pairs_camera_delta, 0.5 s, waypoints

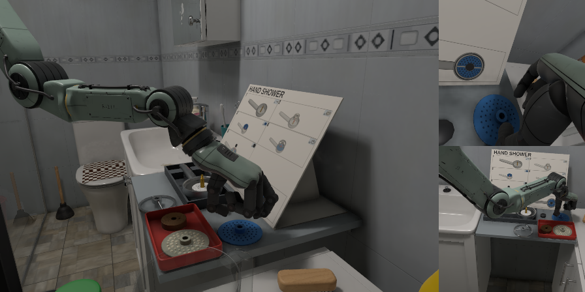R 43 144 593, 6 96 27, 94 4 -35, 30, tips 21 21 132, 22 88 131, 8 52 89, -13 48 79. Base. Camera 342, -2 -96 -28

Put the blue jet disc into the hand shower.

position x=-1 y=+5 z=+3 rotation rx=-0.3 ry=+0.1 rz=-0.3 grip=-10 thumb thumb_x=+1 thumb_y=+8 thumb_z=-4 index index_x=+1 index_y=-6 index_z=+0 middle middle_x=+0 middle_y=+0 middle_z=+0 ring ring_x=+0 ring_y=+0 ring_z=-1
